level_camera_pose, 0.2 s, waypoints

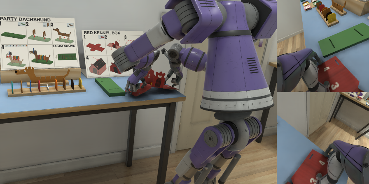R 223 546 1644, -38 92 -5, 75 34 57, 40, tips 15 9 116, 16 84 116, 6 43 74, -10 40 66. L 39 547 1508, 20 92 32, 82 -34 47, 39, tips 15 -10 115, 15 -84 117, 6 -44 74, -10 -41 66. Base. Camera 578, 3 34 94, 100 -9 0
R556637661462592495575534557040t500500500i500500500m500500500r500500500 L510637627520592532582466547039t500500500i500500500m500500500r500500500 B500500500

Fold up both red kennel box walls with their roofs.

R556636661456589491572541556039i499498501 L510637627513595528583475549039t500501500i501502500r500500499
